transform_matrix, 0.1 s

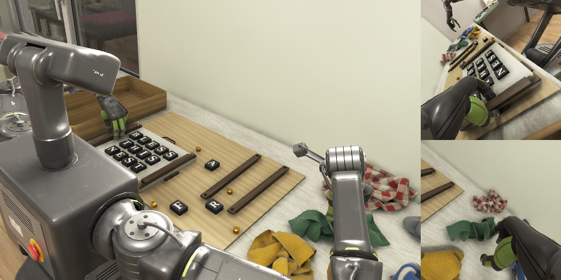R 481 -384 158, 0 0 -100, 100 -2 0, 29, tips 15 16 124, 15 77 126, 6 43 74, -10 40 66, -22 39 59. L 424 435 43, 0 -1 -100, 1 100 -1, 26, tips 14 -26 124, 24 -68 125, 7 -68 126, -10 -42 57, -22 -42 52. Base. Camera -211 -552 724, 66 54 -52, 66 -75 5
right matrix: 0.018 1.000 -0.004 0.481 1.000 -0.018 0.001 -0.384 0.001 -0.004 -1.000 0.158; gripper: 0.029; thumb: 0.015 0.016 0.124; index: 0.015 0.077 0.126; middle: 0.006 0.043 0.074; ring: -0.010 0.040 0.066; little: -0.022 0.039 0.059
left matrix: -1.000 0.007 0.000 0.424 0.007 1.000 -0.010 0.435 0.000 -0.010 -1.000 0.043; gripper: 0.026; thumb: 0.014 -0.026 0.124; index: 0.024 -0.068 0.125; middle: 0.007 -0.068 0.126; ring: -0.010 -0.042 0.057; little: -0.022 -0.042 0.052
base: 0.000 0.000 0.000

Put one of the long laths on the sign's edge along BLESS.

right matrix: 0.018 1.000 -0.004 0.481 1.000 -0.018 0.002 -0.384 0.002 -0.004 -1.000 0.158; gripper: 0.030; index: 0.015 0.077 0.125; little: -0.021 0.039 0.060
left matrix: -1.000 0.007 0.000 0.424 0.007 1.000 -0.010 0.434 0.000 -0.010 -1.000 0.051; thumb: 0.015 -0.027 0.124; index: 0.024 -0.067 0.125; middle: 0.007 -0.067 0.126; ring: -0.010 -0.041 0.063; little: -0.022 -0.040 0.055
